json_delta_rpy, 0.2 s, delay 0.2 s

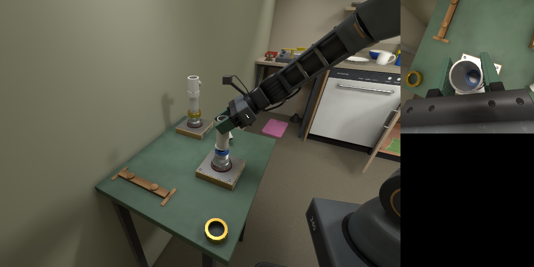R 454 -222 203, 77 14 -62, 17 -98 -1, 40. Camera 404 302 513, 18 -81 -55, -98 -21 -1

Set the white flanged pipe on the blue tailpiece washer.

{"arm": {"position": {"x": -0.1, "y": -0.2, "z": -0.5}, "grip": 0.39}}
